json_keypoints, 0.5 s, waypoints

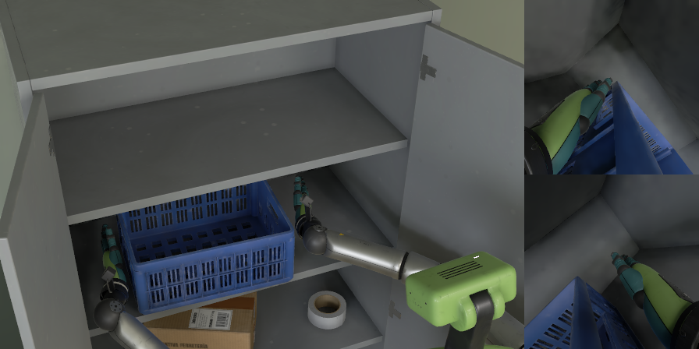R 775 251 106, 64 74 -20, 76 -65 3, 30, tips 55 104 74, 27 144 97, 4 153 102, -17 145 97, -39 121 88. L 622 616 117, 70 -71 3, -71 -70 -8, 30, tips 56 -104 75, 27 -143 97, 4 -153 102, -17 -145 97, -40 -123 85. Camera -862 481 1357, 81 -10 -58, -12 -99 0
{"right": {"points": [697.9, 162.4, 130.0, 756.4, 267.1, 105.0, 794.1, 234.6, 106.5], "thumb": [55.3, 103.7, 74.5], "index": [26.8, 143.6, 96.8], "middle": [4.5, 153.4, 101.9], "ring": [-17.5, 145.1, 97.4], "little": [-39.3, 120.8, 88.0]}, "left": {"points": [538.2, 701.7, 112.9, 604.6, 598.7, 114.7, 639.8, 633.4, 118.9], "thumb": [55.6, -103.7, 74.8], "index": [26.9, -143.3, 97.0], "middle": [4.2, -153.4, 101.9], "ring": [-17.4, -144.9, 97.5], "little": [-39.7, -122.9, 85.1]}}

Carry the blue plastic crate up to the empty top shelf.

{"right": {"points": [686.7, 192.5, 111.0, 713.9, 311.6, 102.7, 757.6, 291.3, 96.2], "index": [26.9, 143.0, 97.3], "middle": [4.8, 152.8, 102.2], "ring": [-17.6, 144.6, 97.9], "little": [-39.9, 123.0, 85.0]}, "left": {"points": [564.4, 699.2, 111.6, 620.9, 590.4, 113.7, 659.6, 622.2, 117.2], "thumb": [55.6, -104.2, 75.0], "index": [27.0, -143.4, 96.9], "ring": [-17.2, -144.9, 97.1], "little": [-39.2, -121.6, 86.3]}}
